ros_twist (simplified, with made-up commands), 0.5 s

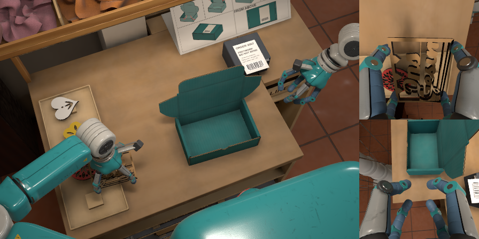R 389 -218 193, 1 57 -82, 67 -62 -42, 40, tips 0 -27 124, 26 0 123, 0 27 123, -26 0 123. L 379 298 101, 0 1 -100, -73 -68 -1, 119, tips 0 68 123, 63 0 124, 0 -64 123, -65 0 123. Base. Camera -56 225 1168, 43 -13 -89, -33 -94 -2

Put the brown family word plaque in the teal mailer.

right_twist: {linear: {x: 0.000, y: 0.000, z: 0.000}, angular: {x: 0.00, y: 0.00, z: 0.00}}
right_gripper: {position: 0.041}
right_thumb: {thumb_x: 0.000, thumb_y: 0.000, thumb_z: 0.000}
right_index: {index_x: 0.000, index_y: 0.000, index_z: 0.000}
right_middle: {middle_x: 0.000, middle_y: 0.000, middle_z: 0.000}
right_ring: {ring_x: 0.000, ring_y: 0.000, ring_z: 0.000}
left_twist: {linear: {x: 0.045, y: -0.177, z: 0.008}, angular: {x: 0.00, y: 0.00, z: 0.00}}
left_gripper: {position: 0.105}
left_thumb: {thumb_x: 0.000, thumb_y: 0.002, thumb_z: 0.000}
left_index: {index_x: 0.000, index_y: -0.002, index_z: 0.000}
left_middle: {middle_x: 0.000, middle_y: 0.000, middle_z: 0.000}
left_ring: {ring_x: 0.000, ring_y: -0.002, ring_z: 0.000}
cmd_vel: {linear: {x: 0.000, y: 0.000}, angular: {z: 0.000}}
